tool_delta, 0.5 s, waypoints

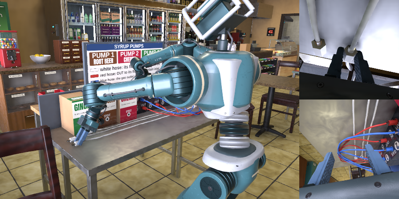R 17 326 1310, 37 82 43, -75 0 66, 59. L -334 509 1038, -42 82 -38, 68 2 -73, 21. Base. Camera 1326, 0 27 96, 100 -2 0

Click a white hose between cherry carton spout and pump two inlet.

R596517531493499518500 L351530371500480500479 B500500500
